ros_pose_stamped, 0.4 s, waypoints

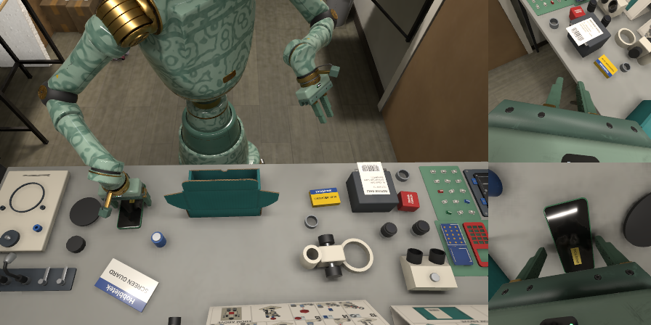R 206 -493 808, -1 1 -100, -67 -74 0, 93. L 479 102 938, 67 -1 -74, 0 -100 2, 26. Base. Camera 731 -530 1683, -37 38 -85, 72 69 0
right_pose: {position: {x: 0.2060, y: -0.4929, z: 0.8076}, orientation: {x: -0.933, y: 0.359, z: 0.006, w: 0.000}}
right_gripper: {position: 0.0931}
left_pose: {position: {x: 0.4793, y: 0.1017, z: 0.9378}, orientation: {x: 0.934, y: 0.005, z: 0.358, w: 0.008}}
left_gripper: {position: 0.0262}
base: {forward: 0.0000, left: 0.0000, turn_left: 0.000}

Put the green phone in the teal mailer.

right_pose: {position: {x: 0.2060, y: -0.4929, z: 0.7976}, orientation: {x: -0.933, y: 0.359, z: 0.001, w: -0.004}}
left_pose: {position: {x: 0.4791, y: 0.1013, z: 0.9386}, orientation: {x: 0.934, y: 0.010, z: 0.357, w: 0.008}}
